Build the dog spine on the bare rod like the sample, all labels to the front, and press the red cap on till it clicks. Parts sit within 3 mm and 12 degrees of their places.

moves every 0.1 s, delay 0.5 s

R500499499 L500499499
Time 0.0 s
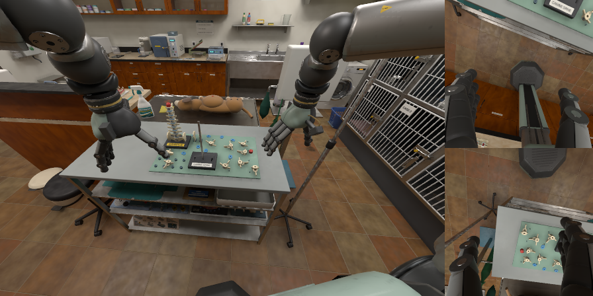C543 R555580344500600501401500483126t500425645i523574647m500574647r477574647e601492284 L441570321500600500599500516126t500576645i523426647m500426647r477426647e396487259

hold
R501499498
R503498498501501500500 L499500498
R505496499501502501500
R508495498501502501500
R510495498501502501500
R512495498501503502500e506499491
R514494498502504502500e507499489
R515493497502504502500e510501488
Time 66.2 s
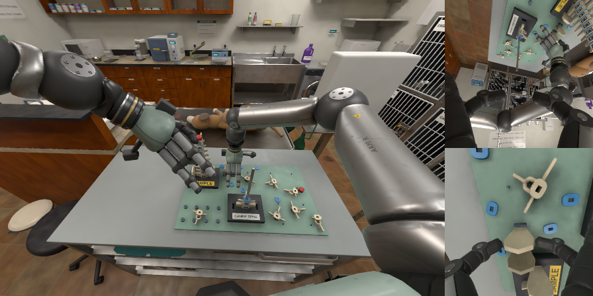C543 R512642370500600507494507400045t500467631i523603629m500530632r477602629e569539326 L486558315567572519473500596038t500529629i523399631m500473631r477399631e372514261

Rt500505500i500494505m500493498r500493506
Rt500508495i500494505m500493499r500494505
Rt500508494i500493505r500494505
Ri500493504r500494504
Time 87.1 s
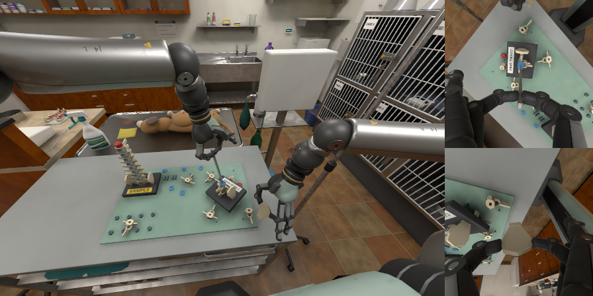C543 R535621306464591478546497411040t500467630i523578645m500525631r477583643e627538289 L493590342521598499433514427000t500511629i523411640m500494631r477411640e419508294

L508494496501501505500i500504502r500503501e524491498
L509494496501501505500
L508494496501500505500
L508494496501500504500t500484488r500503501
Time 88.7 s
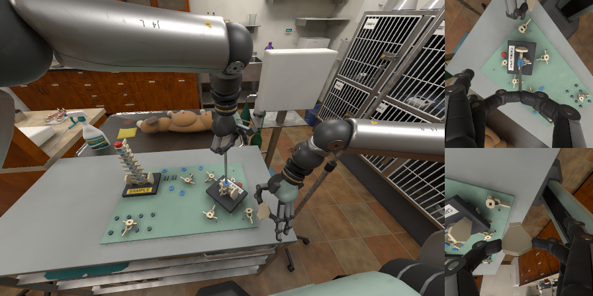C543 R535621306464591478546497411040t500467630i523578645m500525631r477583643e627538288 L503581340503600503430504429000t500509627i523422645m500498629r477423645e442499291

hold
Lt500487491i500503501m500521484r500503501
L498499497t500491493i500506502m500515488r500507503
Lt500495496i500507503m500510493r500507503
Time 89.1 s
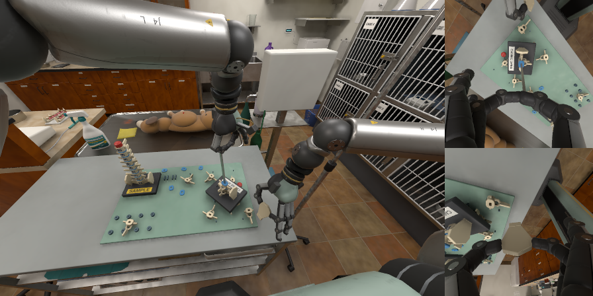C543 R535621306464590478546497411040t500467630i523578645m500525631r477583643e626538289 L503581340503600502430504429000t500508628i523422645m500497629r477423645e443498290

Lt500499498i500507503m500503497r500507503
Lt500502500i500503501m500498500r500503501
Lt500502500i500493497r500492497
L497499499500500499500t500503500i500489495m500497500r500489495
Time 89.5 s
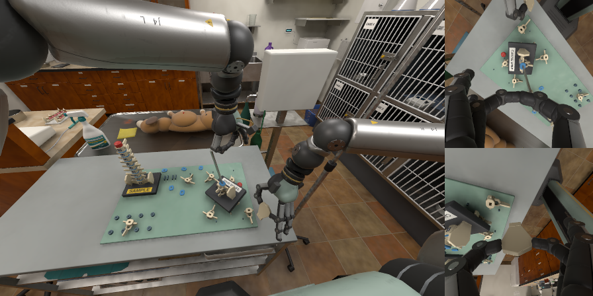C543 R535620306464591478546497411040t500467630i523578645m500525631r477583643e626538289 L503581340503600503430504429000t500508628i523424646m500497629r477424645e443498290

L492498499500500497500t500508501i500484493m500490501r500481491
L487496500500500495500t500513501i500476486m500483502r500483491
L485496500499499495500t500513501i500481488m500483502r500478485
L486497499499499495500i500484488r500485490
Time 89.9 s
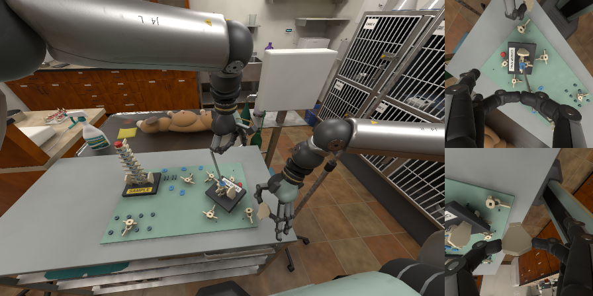C543 R535620306464591478546497411040t500467630i523578645m500525631r477583643e627538289 L503581340503600502430504429000t500510628i523430648m500496629r477430648e442498290

L487498499500499494500t500505500r500489491
L487498500500500494500t500502500m500498499r500495496
L486500500499500495500m500500499
L487501500499499495500t500499500
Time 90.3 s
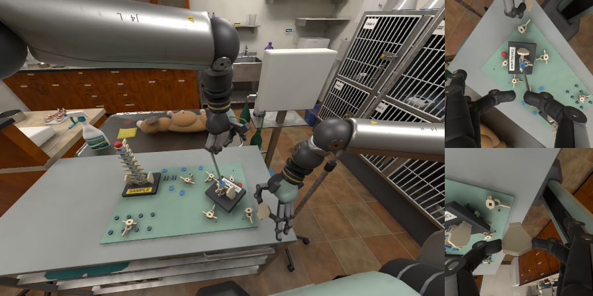C543 R535620306464590478546497411040t500467630i523578645m500525631r477583643e626538289 L499581341508600502430507428016t500518629i523409638m500485631r477411639e437498290

L487502500500499494500m500501500
L490504499500500496500
L496509499500500498500m500501500
L501511499t500499501
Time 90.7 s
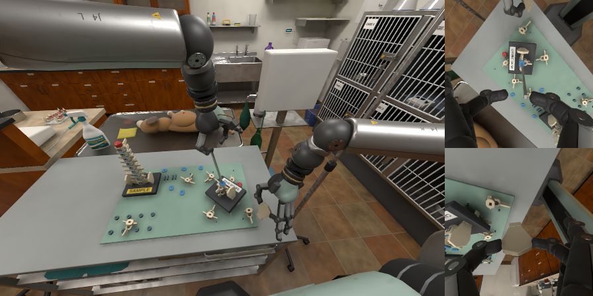C543 R535620306464590478546497411040t500467630i523578645m500525631r477583643e627538289 L494580341516599501432512428031t500525628i523398630m500476631r477398629e426500290

L503511498
L502512498e503504504
L501512498
L501511498
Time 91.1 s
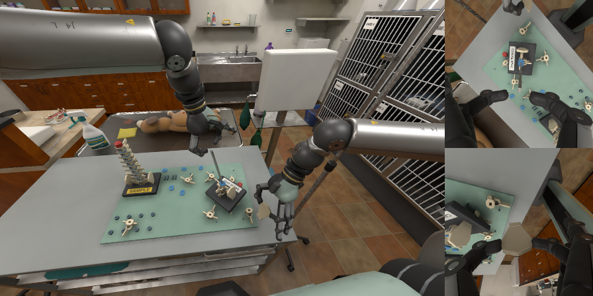C543 R535620306464591478546497411040t500467630i523578645m500525631r477583643e627538289 L490582342522597501433516427029t500524628i523398629m500477631r477397629e417503290

L501511498
L501508499
hold
hold
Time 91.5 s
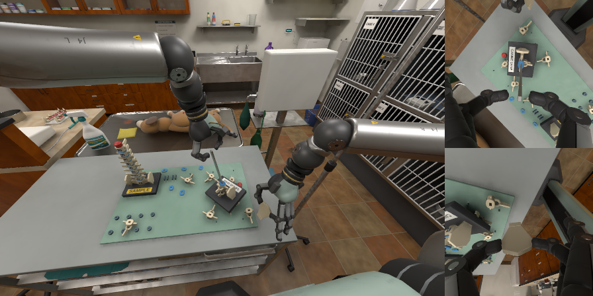C543 R535621306464590478546497411040t500467630i523578645m500525631r477583643e627538288 L491588342522597501433516427028t500524629i523398629m500478631r477397629e417506292

hold
L498499498
L497499499t500499500m500502500
Lt500496500m500505500
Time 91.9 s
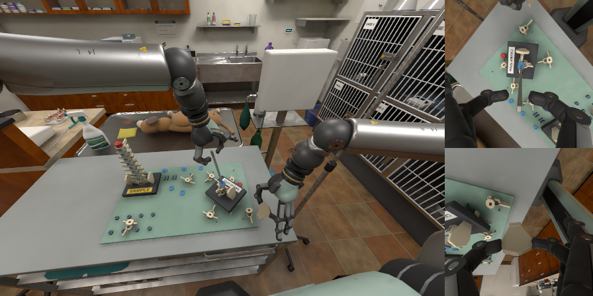C543 R535621306464591478546497411040t500467630i523578645m500525631r477583643e627538289 L492592341523597501433516427028t500523629i523398629m500478631r477397629e417508293

hold
Lt500496500m500505500
Lt500496500m500505500
Lm500505500
Lt500497499m500505500
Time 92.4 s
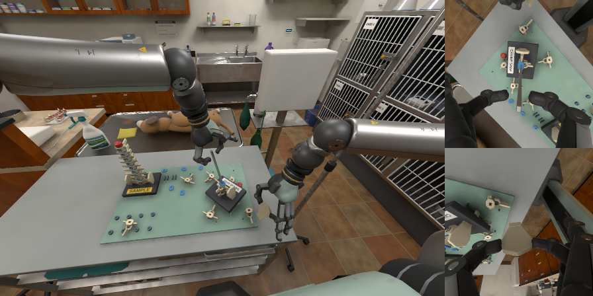C543 R535621306464591478546497411040t500467630i523578645m500525631r477583643e627538289 L492592342523597501433516427028t500523629i523398629m500478631r477397629e417508293

Lt500496499m500505500
Lt500496499m500505500
Lt500496500m500505500
Lt500496500m500505500
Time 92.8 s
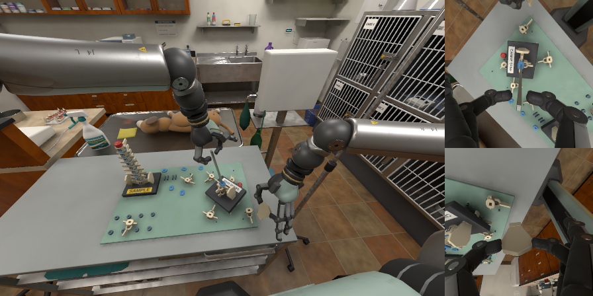C543 R535621306464591478546497411040t500467630i523578645m500525631r477583643e627538289 L492592342523597501434516427018t500520630i523398629m500483631r477397629e417508293

Lt500496500m500505500
Lt500496500m500500499
Lt500498498m500505497
Lt500492494i500504504m500515490r500505504
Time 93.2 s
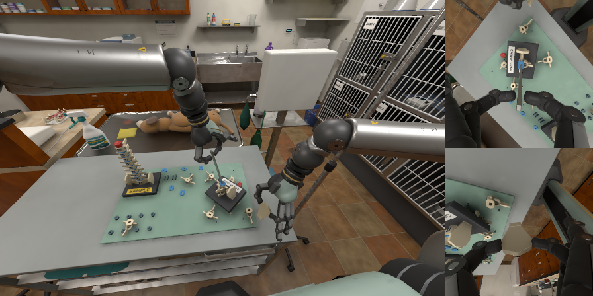C543 R535621306464591478546497411040t500467630i523578645m500525631r477583643e627538289 L492592342523597501433516427009t500516629i523398629m500489631r477397629e417508293

Lt500486490i500506505m500524482r500506505
Lt500485489m500526479r500506505
Lt500484489i500506505m500526479r500506505
Li500506505r500506505
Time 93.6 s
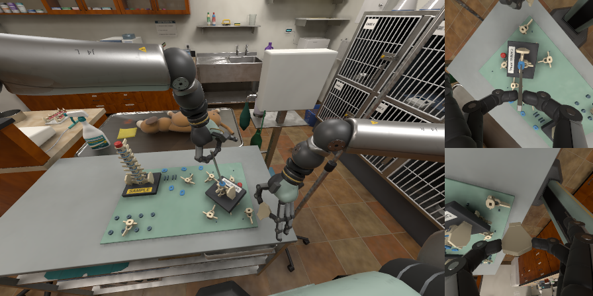C543 R535621306464591478546497411040t500467630i523578645m500525631r477583643e627538289 L492592342523597501433516427003t500513630i523398629m500492631r477397629e417508293

Li500507505r500507505
Lr500507504
L499499498r500506504
L501498498500500501500i500505503r500507504
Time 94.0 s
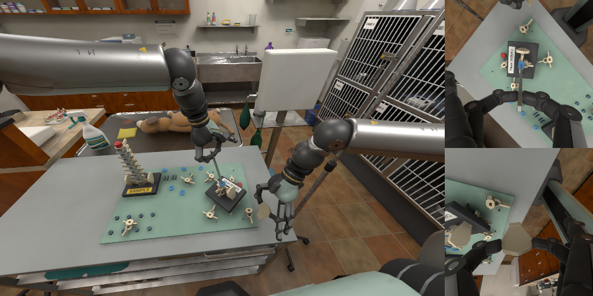C543 R535621306464590478546497411040t500467630i523578645m500525631r477583643e627538288 L492592342523597501433516427000t500511628i523403634m500493630r477402633e417508293

L503497497500500502500i500505503r500507504
L505496497500500503500
L505496497500500503500i500504502r500504502
L505496497500501503500r500503501
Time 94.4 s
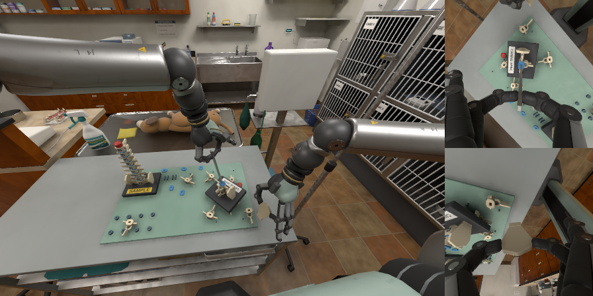C543 R535621306464591478546497411040t500467630i523578645m500525631r477583643e627538288 L492592342523597501433516427000t500511629i523410639m500493630r477410639e417508293

L505495496501501503500
L504495497i500503501r500503501
L504495497500500502500
Lt500484488i500503501m500526478r500502501
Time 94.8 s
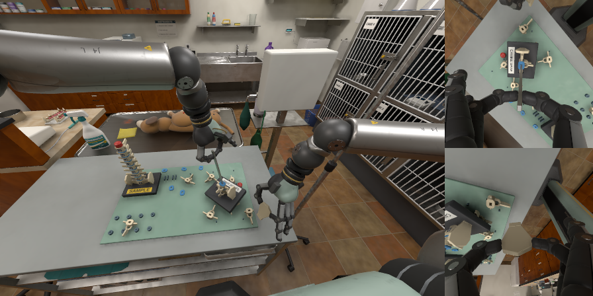C543 R535621306464591478546497411040t500467630i523578645m500525631r477583643e627538288 L493591341520598501433514427000t500511629i523415642m500493631r477417643e420507293

Li500503501
hold
hold
L501496497500501501500
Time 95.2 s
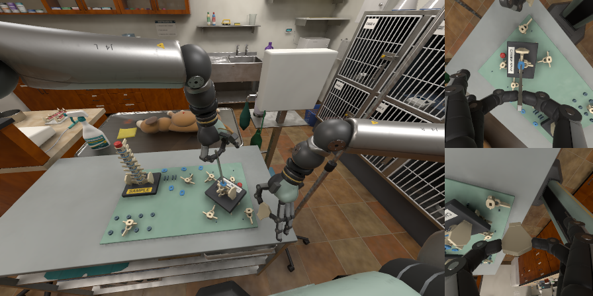C543 R535620306464590478546497411040t500467630i523578645m500525631r477583643e627538288 L496591341516599501432512427000t500511629i523418643m500493631r477421644e424506293

L504496497501501503500
L506496497501500504500
L506496497500500503500
L505493497500501503500
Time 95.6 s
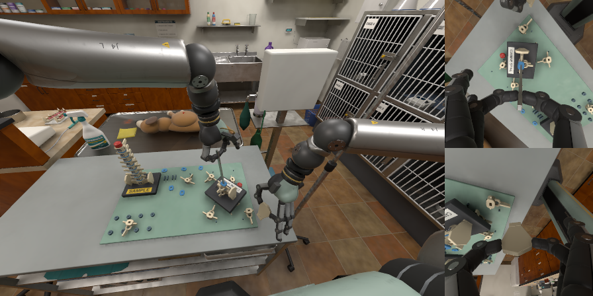C543 R535620306464590478546497411040t500467630i523578645m500525631r477583643e627538288 L496591341515599501432511427000t500511629i523421645m500493631r477422645e426505293

L504493497500501503500
L505494497500501503500
L505494497501500504500
L505492496501500504500
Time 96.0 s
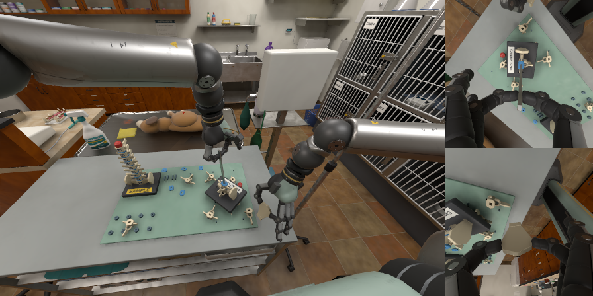C543 R535620306464591478546497411040t500467630i523578645m500525631r477583643e627538288 L498590340512599502432509427000t500511629i523422645m500493631r477423645e430504293

L505491496
L503489497500501501500m500526476
L500488498500501501500
L499488498500500501500
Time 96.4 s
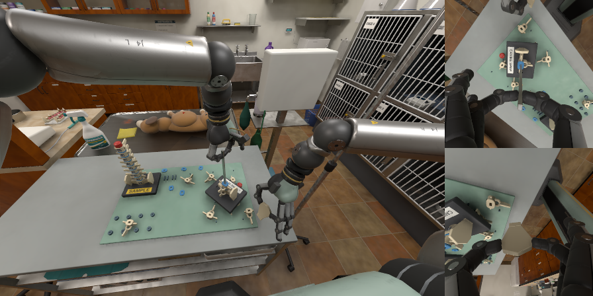C543 R535620306464590478546497411040t500467630i523578645m500525631r477583643e627538288 L501590340507600502431506428000t500511629i523422645m500494632r477423645e435503293

L499489497
L499489497
L499488498
L498488498
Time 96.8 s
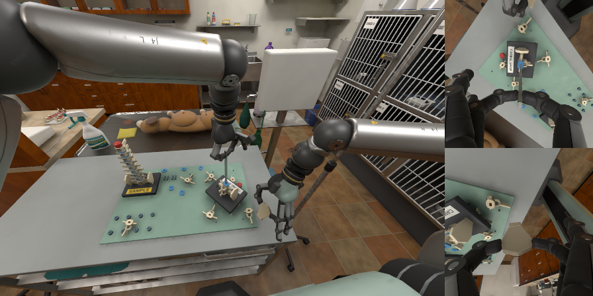C543 R535620306464590478546497411040t500467630i523578645m500525631r477583643e626538288 L503588340504600503430504428000t500511629i523422645m500494632r477423645e440502292

L498490497e505496497
Le505498498
L499498497t500483488m500525479
L499504498t500485490m500523481
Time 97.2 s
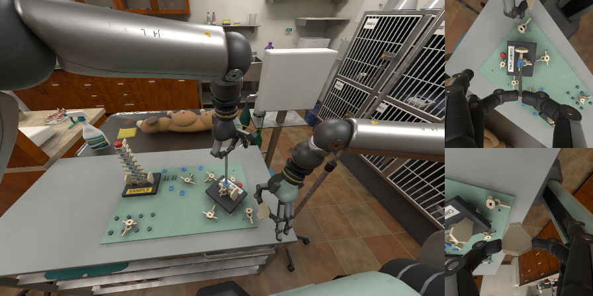C543 R535620306464590478546497411040t500467630i523578645m500525631r477583643e627538288 L503586339503600503430504428000t500511629i523422645m500494632r477423645e441500291

L499504499
Lt500485490m500523481
hold
hold
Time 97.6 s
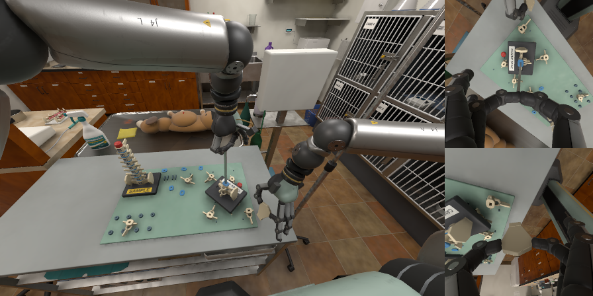C543 R535621306464591478546497411040t500467630i523578645m500525631r477583643e627538289 L503582340503600503430504428000t500509627i523422645m500498628r477423645e442499290

Lt500492496i500499500m500516489r500498499
Lt500503509i500492496m500504505r500492496
Lt500530521i500484491m500468522r500486492
Lt500560518i500481488m500442521r500478486
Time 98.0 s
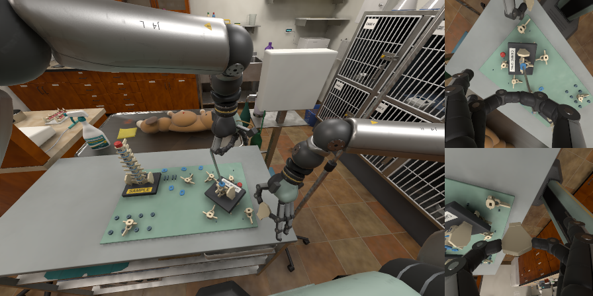C543 R535620306464590478546497411040t500467630i523578645m500525631r477583643e626538289 L503583340503600503430504428000t500508627i523422645m500497629r477423645e442499290

Lt500560510i500487491m500436511r500484489
Li500489492m500457499r500487490
Li500493494m500474494r500494495
Lt500512496
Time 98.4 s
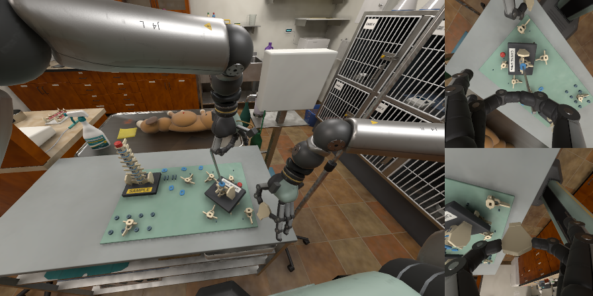C543 R535620306464591478546497411040t500467630i523578645m500525631r477583643e627538289 L503583340503600503430504429000t500509628i523421645m500497629r477422645e442499291

Lt500506498m500493498
L497499499500500499500t500499499m500502499
L495497499500500498500t500494500m500507500
L492496499500499498500t500490500m500510500
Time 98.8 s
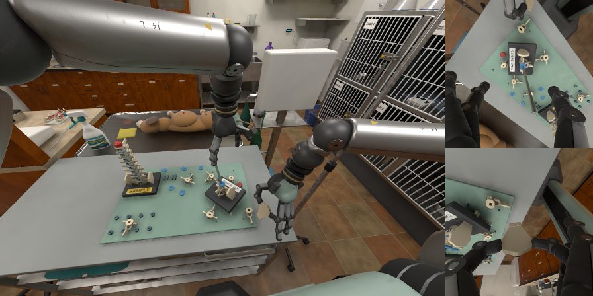C543 R535620306464591478546497411040t500467630i523578645m500525631r477583643e627538289 L503583340503600503430504429109t500565648i523402633m500438651r477401632e442499291

L491496499499499497500t500489499m500510499
L491497500499499497500t500491499m500510499
L491497500500500497500t500492499m500510499
L492496499500500497500t500494500m500510500
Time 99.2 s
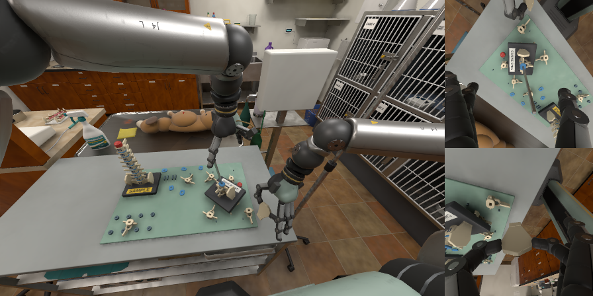C543 R535620306464590478546497411040t500467630i523578645m500525631r477583643e626538289 L503583340503600503430504429126t500575645i523401633m500426647r477397629e441499291

L492496499500499497500t500494500m500511500
L491496499500499497500t500494500m500512500
L491497499499499497500t500492500m500512500
L491497500499499497500t500492500m500512500
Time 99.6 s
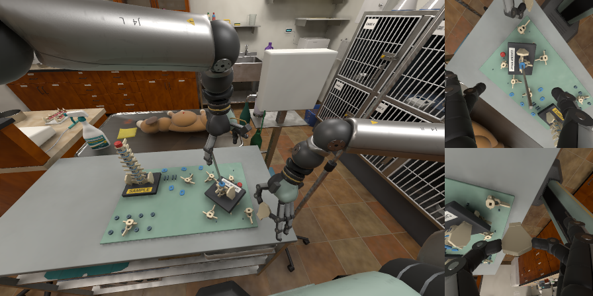C543 R535620306464591478546497411040t500467630i523578645m500525631r477583643e627538289 L500582340507600502431506428106t500563645i523402633m500439647r477397629e436499291

L491498500500500497500t500491500m500512500e490500499
L491498499500500497500t500491500m500512500e489500498
L491498499499499497500t500491500m500512500e489502499
L491498499499499497500t500491500m500512500
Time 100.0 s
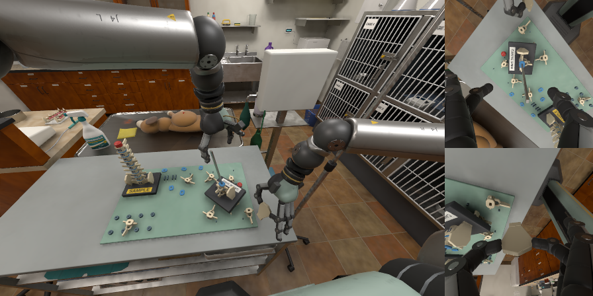C543 R535620306464590478546497411040t500467630i523578645m500525631r477583643e627538289 L497581341511599502432509427090t500557645i523402633m500450647r477397629e430500291

L491498499500500497500t500491500m500505500
L492498500500500497500t500491500m500505500
L493500499500500497500t500489500m500503500
L496502499t500488500
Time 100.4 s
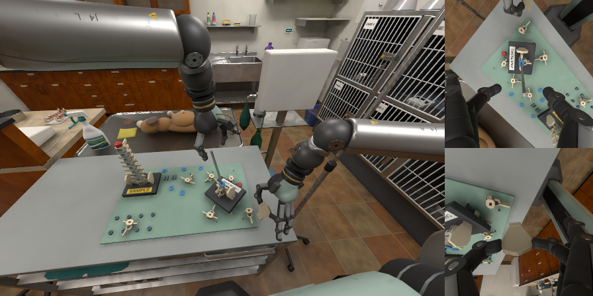C543 R535621306464590478546497411040t500467630i523578645m500525631r477583643e627538289 L494580341515599501433511427068t500549645i523402633m500464647r477397629e424500290

L499505498t500488499m500502500
L501506498t500493498i500497497m500512497r500502502
L501507498t500498499i500496496m500501500r500501500
L500507499t500497500r500501500
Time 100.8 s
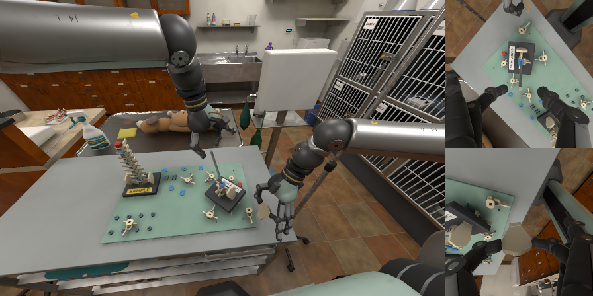C543 R535621306464591478546497411040t500467630i523578645m500525631r477583643e627538289 L490579341520598500434513426046t500539645i523402633m500475647r477397629e419501289

L500507499t500495499i500496496m500504499r500501500
L500507498t500487497i500499499m500517494r500503503
L501507498t500499501i500495495m500497501r500498499
L501507498r500499499
